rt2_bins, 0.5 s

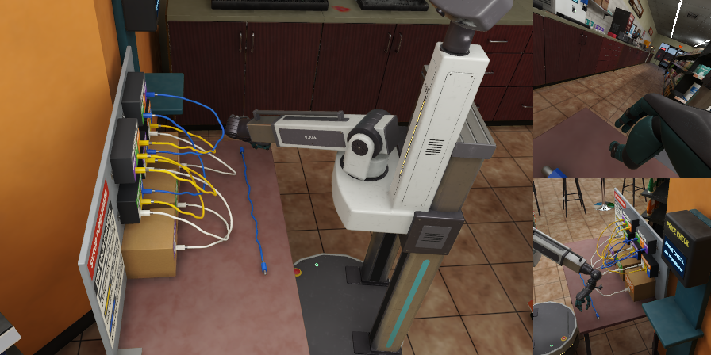R 401 -400 816, -3 -33 -94, -94 -32 14, 23, tips 15 28 122, 24 67 123, 6 67 123, -9 32 79, -18 32 70. Base. Camera 389 1241 2095, -1 -75 -66, -100 -4 6

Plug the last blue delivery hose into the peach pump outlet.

0 175 139 124 132 125 117 190 128 128 128 128 128 128 128 128 128 128 128 128 128 128 128 128 128 128
